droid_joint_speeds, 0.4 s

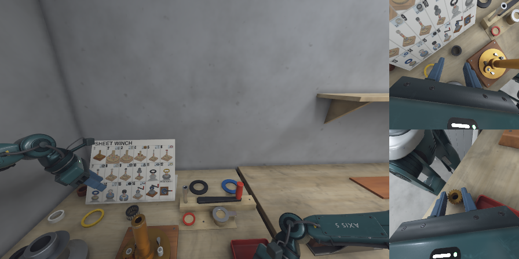R joints 84 85 -125 124 -55 54 -106, 207 -224 28, -32 70 -64, 91 42 1, 35. L joints 108 44 -111 82 -59 59 -34, 576 183 206, 21 -45 -87, -90 -44 1, 46. Torso joints 432. Base. Head -18 19. Camera 118 -28 542, 90 -28 -33, -30 -95 0

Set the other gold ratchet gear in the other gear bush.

[0.08, 0.06, 0.10, 0.10, -0.01, 0.08, 0.18, 1.00, 0.00, 0.00, 0.00, 0.00, 0.00, 0.00, 0.00, 0.58, 0.000, 0.000, 0.000, 0.000, 0.00, 0.00]
